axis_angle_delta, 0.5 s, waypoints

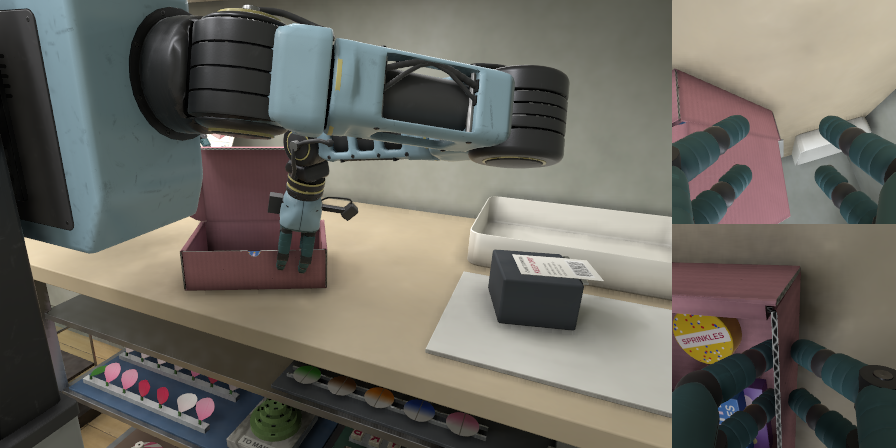R 343 -115 905, 10 25 -96, -86 -47 -21, 2, tips 19 -6 131, 19 12 131, -19 10 131, -19 -8 131. L 491 210 1015, 20 -72 -66, 96 0 29, 43, tips 19 29 131, 19 -29 131, -19 -30 131, -19 29 131. Base. Camera -280 -494 1223, 85 40 -33, 43 -90 1

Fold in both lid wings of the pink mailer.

right position: 0.3 0.6 0.0; rotation: 0.00 0.05 -1.00 4.1; gripper: 0.0; thumb: 0.0 2.2 -1.6; index: 0.0 -3.7 -2.6; middle: 0.0 -3.8 -2.8; ring: 0.0 3.8 -2.9
left position: 0.0 0.0 0.0; gripper: 4.3; index: 0.0 0.0 0.0; middle: 0.0 0.0 0.0; ring: 0.0 0.0 0.0
base: 0.0 0.0 0.0
